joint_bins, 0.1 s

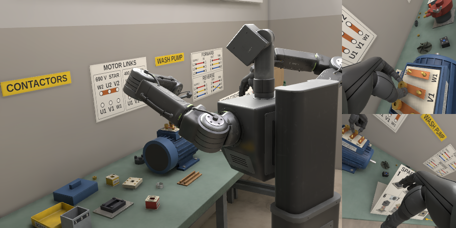R joints 170 74 -134 135 -84 81 -124, 382 -266 302, 0 0 -100, 100 0 0, 81, tips 13 -10 103, 18 89 104, 3 90 105, -11 90 102, -24 88 86. L joints 119 20 -116 90 86 -54 59, 593 19 200, -1 1 -100, -96 27 1, 5, tips 13 -27 104, 13 -52 105, 6 -36 58, -8 -34 51, -17 -33 47. Torso joints 642. Base. Camera -687 822 599, 82 -52 -23, -55 -84 -7

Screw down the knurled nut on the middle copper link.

128 128 128 128 128 128 128 255 128 128 128 128 128 128 128 128 128 128 128 128 128 128 128 114 132 145 116 152 123 64 0 128 128 128 128 128 128 128 128 128 128 128 128 128 128 127 128 128 128 128
